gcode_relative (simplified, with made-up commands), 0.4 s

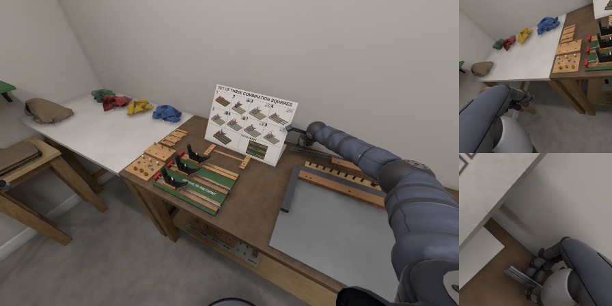R 674 -528 10, 3 -2 -100, 83 -56 4, 10, tips 15 35 124, 24 59 125, 6 60 125, -10 40 61, -21 39 56. L 372 371 308, 0 0 -100, -100 0 0, 96, tips 15 12 123, 21 -106 124, 4 -106 125, -13 -107 122, -28 -104 102. Base. Camera 132 -19 577, 71 -18 -68, -24 -97 0

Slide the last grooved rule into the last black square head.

T1 G91 G1 X-34.1 Y-48.2 Z0.9 A-1.2 B-1.1 C-0.1 S10.9
T1 M100 (thumb) -0.1 -1.3 0.0
T1 M100 (ring) 0.1 -0.2 2.7
T1 M100 (little) 0.3 -0.2 1.3
